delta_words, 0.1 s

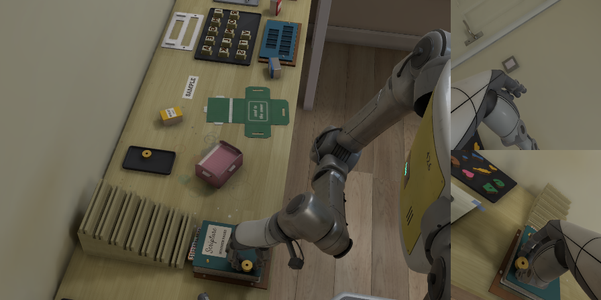R 63 1126 634, 0 100 0, -97 0 24, 17, tips 16 33 135, 27 69 136, 6 65 136, -12 47 60. L -66 806 350, -67 -12 73, 74 2 68, 104, tips 9 10 133, 25 -112 135, 6 -113 135, -11 -113 131. Base. Camera 1176, 1 76 65, 100 -1 0

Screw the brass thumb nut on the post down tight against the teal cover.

R up 4 near 1 ccw 12 open 1t500500499i500501499m500501499r500500500 L right 0 tipaway 0t500500500 B500500500
